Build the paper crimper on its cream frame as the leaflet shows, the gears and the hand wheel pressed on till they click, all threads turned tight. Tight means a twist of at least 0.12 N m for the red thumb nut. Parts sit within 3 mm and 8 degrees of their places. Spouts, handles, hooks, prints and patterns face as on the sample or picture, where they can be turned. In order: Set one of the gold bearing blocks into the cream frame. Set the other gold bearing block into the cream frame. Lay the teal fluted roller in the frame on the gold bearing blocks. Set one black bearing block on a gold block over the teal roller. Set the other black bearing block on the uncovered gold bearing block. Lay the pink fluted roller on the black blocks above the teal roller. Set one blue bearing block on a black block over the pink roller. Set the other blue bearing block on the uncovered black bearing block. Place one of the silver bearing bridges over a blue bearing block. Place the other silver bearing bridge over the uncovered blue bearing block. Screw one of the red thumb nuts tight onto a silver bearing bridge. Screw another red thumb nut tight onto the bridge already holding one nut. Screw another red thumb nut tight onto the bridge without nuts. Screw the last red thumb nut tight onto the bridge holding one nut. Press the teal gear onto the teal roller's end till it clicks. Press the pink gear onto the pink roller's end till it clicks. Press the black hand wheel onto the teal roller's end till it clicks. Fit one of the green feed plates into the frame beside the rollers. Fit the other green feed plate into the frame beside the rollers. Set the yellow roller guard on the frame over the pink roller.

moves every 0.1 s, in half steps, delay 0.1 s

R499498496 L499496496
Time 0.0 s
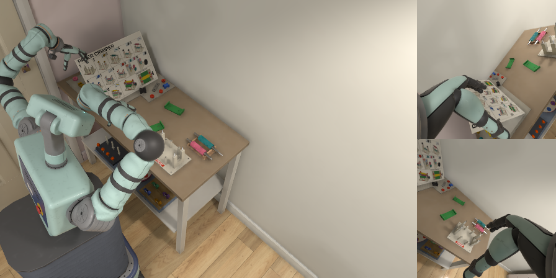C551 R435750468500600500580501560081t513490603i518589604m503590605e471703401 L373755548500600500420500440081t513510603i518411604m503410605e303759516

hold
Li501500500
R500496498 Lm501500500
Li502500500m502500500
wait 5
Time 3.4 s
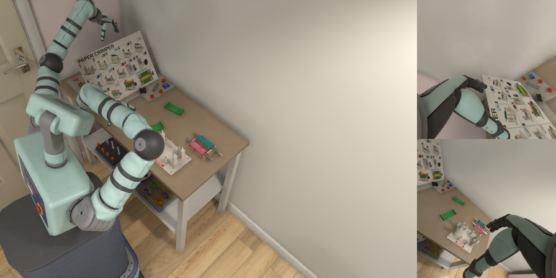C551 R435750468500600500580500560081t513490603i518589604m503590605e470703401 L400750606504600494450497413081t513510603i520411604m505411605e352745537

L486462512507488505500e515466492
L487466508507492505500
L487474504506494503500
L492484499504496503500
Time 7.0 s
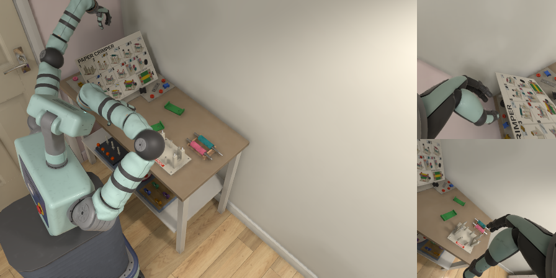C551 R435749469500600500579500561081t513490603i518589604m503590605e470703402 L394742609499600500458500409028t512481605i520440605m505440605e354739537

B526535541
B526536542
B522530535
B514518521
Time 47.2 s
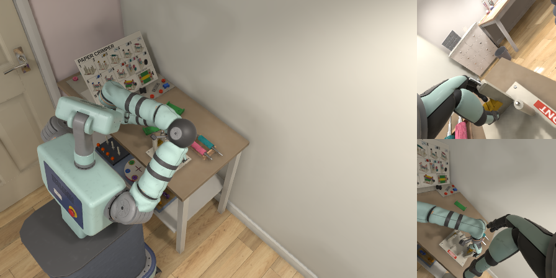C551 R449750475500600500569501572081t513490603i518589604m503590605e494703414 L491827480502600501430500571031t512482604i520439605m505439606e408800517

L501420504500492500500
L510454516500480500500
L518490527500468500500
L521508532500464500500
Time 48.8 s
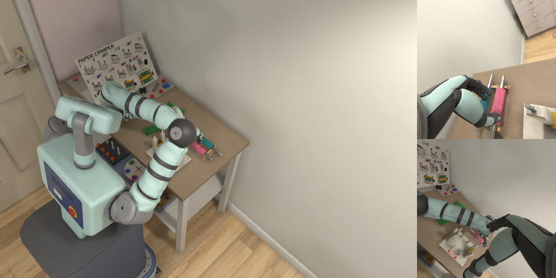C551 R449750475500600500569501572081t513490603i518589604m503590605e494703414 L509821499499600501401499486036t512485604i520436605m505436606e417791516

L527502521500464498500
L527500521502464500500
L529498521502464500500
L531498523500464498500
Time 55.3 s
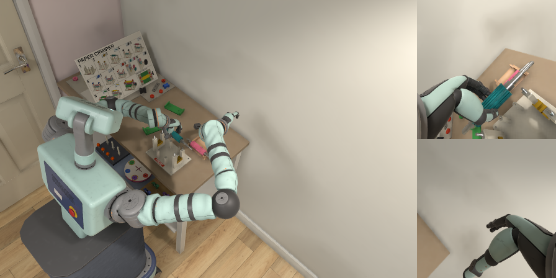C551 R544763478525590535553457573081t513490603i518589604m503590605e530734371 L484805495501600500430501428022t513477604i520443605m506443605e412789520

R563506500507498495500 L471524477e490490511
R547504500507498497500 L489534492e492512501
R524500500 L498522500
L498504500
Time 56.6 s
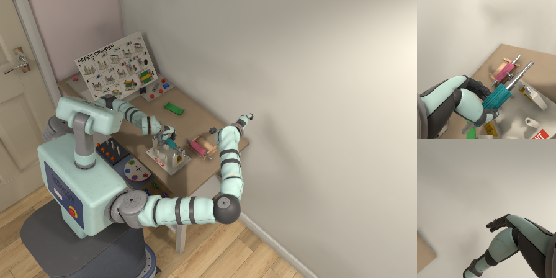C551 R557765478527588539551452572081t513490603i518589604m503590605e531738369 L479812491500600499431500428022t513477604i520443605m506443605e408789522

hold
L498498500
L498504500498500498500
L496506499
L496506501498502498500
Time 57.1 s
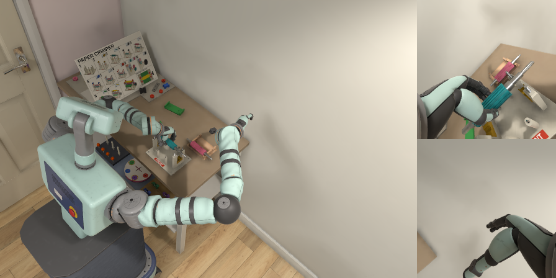C551 R557765478527588539551452572081t513490603i518589604m503590605e531738369 L479813492501600499431500428022t513477604i520443605m506443605e408790522

L496506501
L496504499
L496504499
L498506498
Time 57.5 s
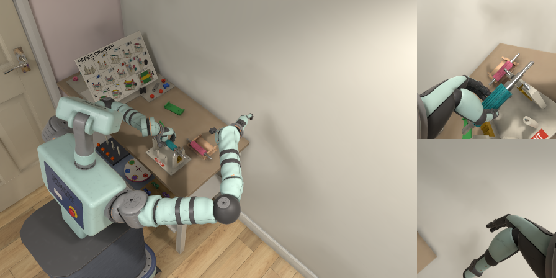C551 R557765478527588539551452572081t513490603i518589604m503590605e531738369 L479816492501600498430500429022t513477604i520443605m506443605e406793522

L498506498
L496504499
L496504499
L498506500
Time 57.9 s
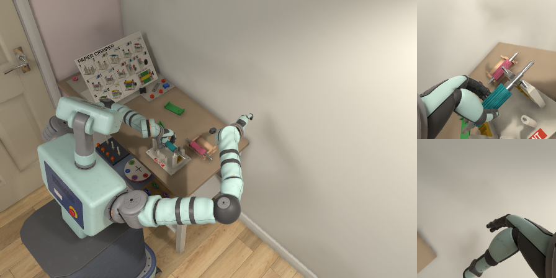C551 R557765478527588539551452572081t513490603i518589604m503590605e531738369 L479818492501600498430500429022t513477604i520443605m506443605e406794521

L498506500
L496504497
L496504497
L498504500
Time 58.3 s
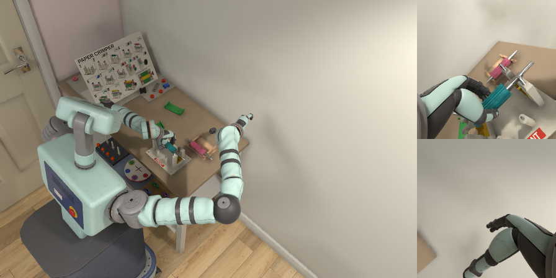C551 R557765478527588539551452572081t513490603i518589604m503590605e531738369 L479820492501600498430500429022t513477604i520443605m506443605e405796521

L498504500
L496506499
L496506499
L496504499
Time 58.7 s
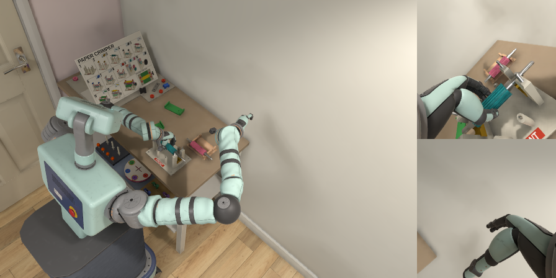C551 R557765478527588539551452572081t513490603i518589604m503590605e531738369 L479823492501600498430500429022t513477604i520443605m506443605e404798520

L498504500
L498506500
L496506499
L496504499t500482494m499509497
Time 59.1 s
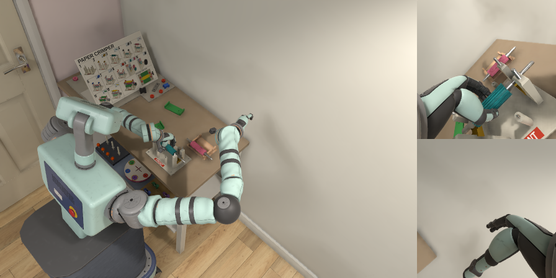C551 R557765478527588539551452572081t513490603i518589604m503590605e531738369 L479825492501600498430500429022t513477604i520443605m506443605e404799520

L498504500
L498506498
L496506497
L496504499
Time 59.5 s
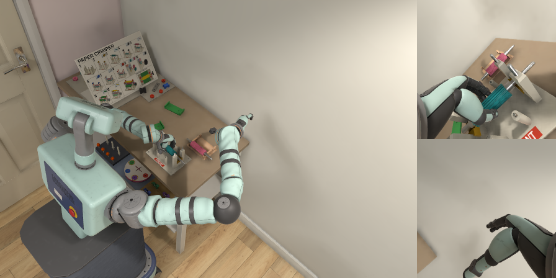C551 R557765478527588539551452572081t513490603i518589604m503590605e531738369 L479827492501600498430500429022t512477604i520443605m505443605e403800519

L498500500
hold
hold
L498496500t501486496i499507498m500508498
Lt500495499i500503499m500503499
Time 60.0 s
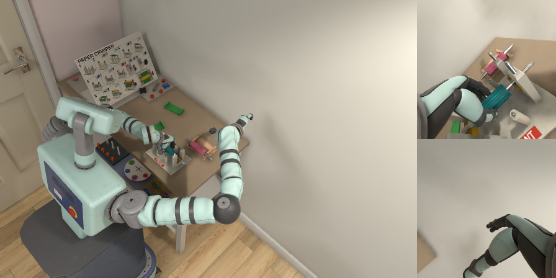C551 R557765478527588539551452572081t513490603i518589604m503590605e531738369 L479828492501600498430500429022t512477604i520443605m505443605e403801519

Lt500501500i500499500m500499500
Lt500501500
Lt500501500i500498500m500498500
Lt500501500i500497500m500497500
Lt500505500i500495500m500495500
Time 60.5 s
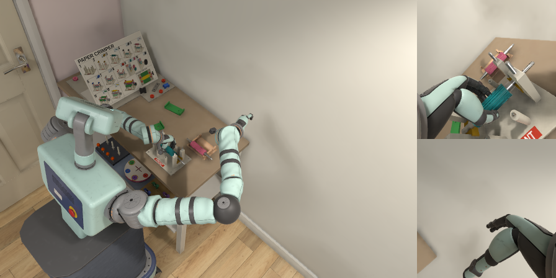C551 R557765478527588539551452572081t513490603i518589604m503590605e531738369 L479828492501600498430500429026t512480604i520441605m505441606e403801519

hold
L496498499
hold
hold
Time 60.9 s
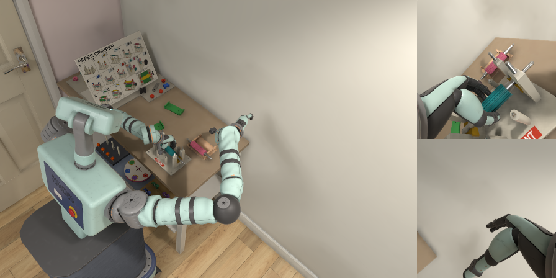C551 R557765478527588539551452572081t513490603i518589604m503590605e531738369 L479828492501600498430500429035t512484604i520437605m505437606e403801519

hold
L498470500i500501500m500501500
L498440502
L491424515500494500500
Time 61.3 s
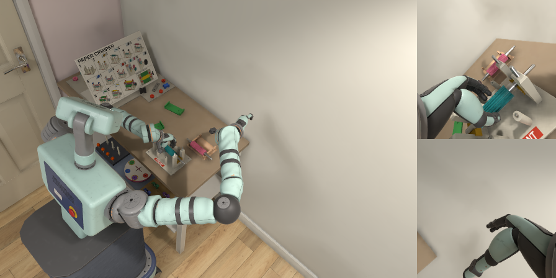C551 R557765478527588539551452572081t513490603i518589604m503590605e531738369 L479824492502600498430500429035t512484604i520437605m505437606e403800519

L483420532500486500500
L473428552500482500500
L466442569500480500500e464456531
R496496501 L460458580500478500500e453470527
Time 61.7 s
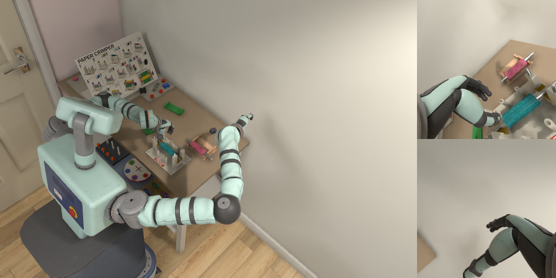C551 R557765478527588539551452572081t513490603i518589604m503590605e531738369 L474807503502600498440500420035t512485604i520437605m505437606e400785527

L459470586502476502500e449476524
L459480588502474502500e450484518
L461488589500474500500
L463494587500474500500
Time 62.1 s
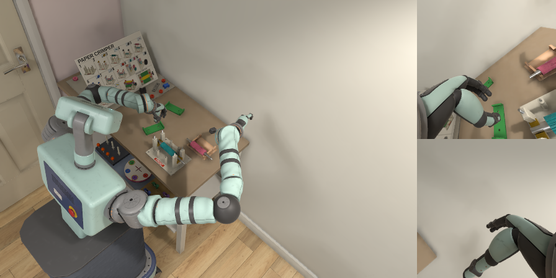C551 R557765478527588539551452572081t513490603i518589604m503590605e531738369 L466803520502600498454499411035t512485604i520437605m505437606e391781531

L463500587502472502500
L463506587502472502500e467506503
L463512585502472500500e471514501
L465516585502472500500e476514500
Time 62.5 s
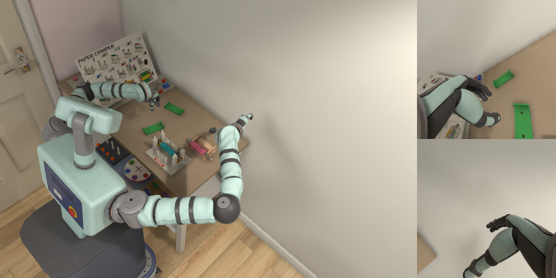C551 R557765478527588539551452572081t513490603i518589604m503590605e531738369 L458804540501600498474499404035t512485604i520437605m505437606e382781533

L467520586502472500500
L468522584502472500500
L468526584502472500500
L468526584502472500500
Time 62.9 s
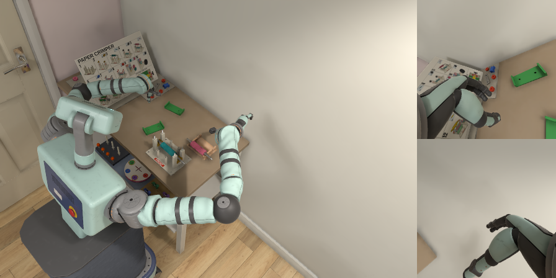C551 R557765479527588539551452572081t513490603i518589604m503590605e531738369 L451809560501600499495499400035t512485604i520437605m505437606e376783532

L470526584502474500500
L469526586504476501500
L469524588504476501500
L467518588502478500500
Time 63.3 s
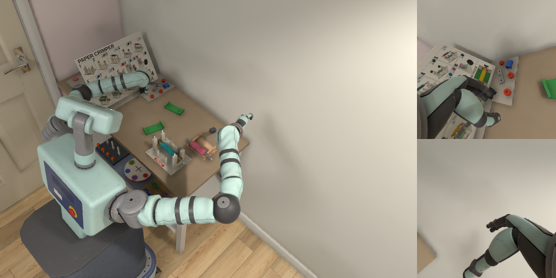C551 R557765479527588539551452572081t513490603i518589604m503590605e531738369 L444816579500600499515499401035t512485604i520437605m505437606e376784532

L467514586502480500500
L469514576502486500500
L476516559502492500500
L486528532
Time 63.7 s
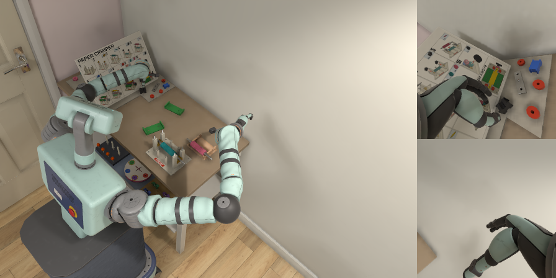C551 R557765479527588539551452572081t513490603i518589604m503590605e531738369 L436820598500600499528499404035t512485604i520437605m505437606e381783532

L497536508
L501524496
hold
L501498496
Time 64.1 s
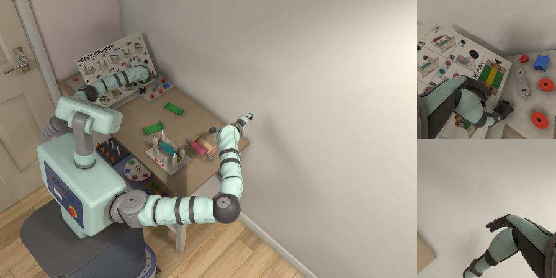C551 R557765479527588539551452572081t513490603i518589604m503590605e531738369 L435826601499600500529500404035t512485604i520437605m505437606e382784532

hold
L498498498t501497500i500503500m500503500
L499510496i500502500m500502499
L501520496t501491499i499504500m500505499
L501524496500502498500t500499500i500501500m500501500
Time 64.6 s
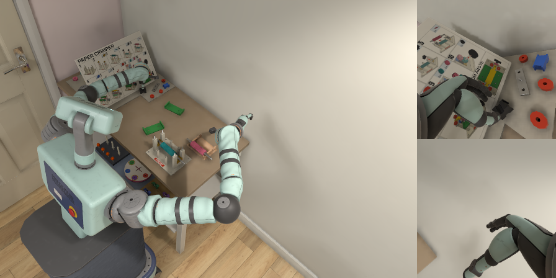C551 R557765479527588539551452572081t513490603i518589604m503590605e531738369 L436829600499600500529500404030t513482604i520439605m505440605e383786531

L498524498t500493499i499504499m500504499
R498496498 L498522498t500502500i500499500m500499500
L498518498i500499500
L499510496
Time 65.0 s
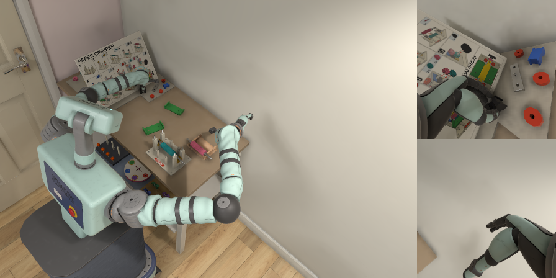C551 R557765479527588539551452572081t513490603i518589604m503590605e531738369 L436834600500600500528500404023t513478604i520442605m505442605e383788531

hold
L498496498
hold
Lt500499500i500502500m500502500
Lt500496500i500504500m500504500
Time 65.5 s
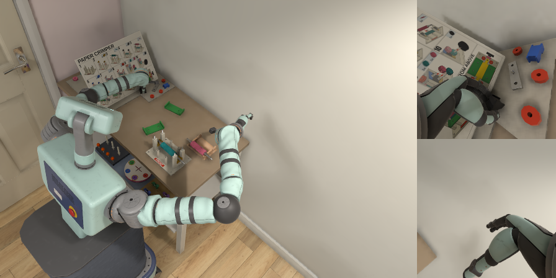C551 R557765479527588539551452572081t513490603i518589604m503590605e531738369 L436835600500600500528500404028t513481604i520441605m505441605e383788530

Li500504500
Li500504500m500504500
Lt500497500i500504500m500504500
Li500504500m500504500
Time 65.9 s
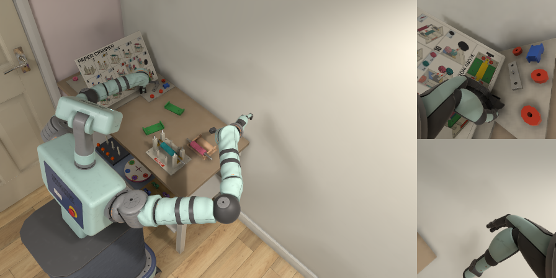C551 R557765479527588539551452572081t513490603i518589604m503590605e531738369 L436835600500600500528500404019t513477604i520445605m505445605e383788530

Lt500497500i500505500m500504500
Lt499500500i500501500m500501500
Lt500494499i500502499m500502499
Lt501489497i499504498m500504498
Lt501487496i499505498m500505497
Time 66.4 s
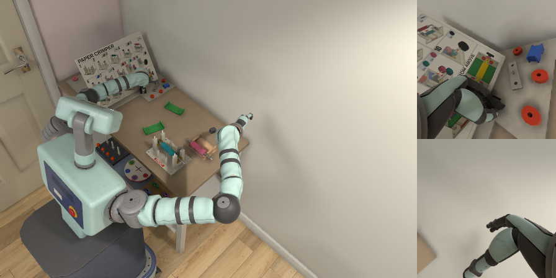C551 R557765479527588539551452572081t513490603i518589604m503590605e531738369 L436835600500600500528500404017t513476604i520447605m505447605e383788530

Lt501487496i499507498m500506497
hold
Lm499506498
hold
